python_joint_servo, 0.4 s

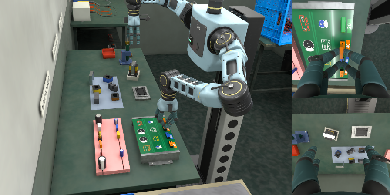R joints 116 85 -104 127 -81 98 133, 360 -322 277, 0 0 -100, 0 100 0, 112, tips 19 -66 131, 19 66 131, -19 66 131, -19 -66 131. L joints 50 73 -80 139 -119 81 -112, 296 225 87, 1 0 -100, -100 -1 -1, 3, tips 18 10 130, 19 -9 131, -19 -4 131, -19 6 130. Torso joints 746. Base. Camera 596 1181 826, -18 -83 -52, -98 19 4
right.servo_j([2.027, 1.479, -1.816, 2.223, -1.409, 1.712, 2.321])
right.gripper.move(0.112)
right.move_thumb(0.019, -0.066, 0.131)
right.move_index(0.019, 0.066, 0.131)
right.move_middle(-0.019, 0.066, 0.131)
right.move_ring(-0.019, -0.066, 0.131)
left.servo_j([0.875, 1.276, -1.388, 2.431, -2.082, 1.406, -1.956])
left.gripper.move(0.003)
left.move_thumb(0.018, 0.010, 0.130)
left.move_index(0.019, -0.009, 0.131)
left.move_middle(-0.019, -0.004, 0.131)
left.move_ring(-0.019, 0.006, 0.130)
torso.move(0.746)
base.move(0.000, 0.000, 0.000)

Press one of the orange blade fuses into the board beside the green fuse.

left.servo_j([0.867, 1.279, -1.393, 2.436, -2.094, 1.398, -1.947])
left.gripper.move(0.000)
left.move_thumb(0.018, -0.008, 0.121)
left.move_index(0.019, 0.019, 0.113)
left.move_middle(-0.019, 0.023, 0.112)
left.move_ring(-0.019, -0.020, 0.113)
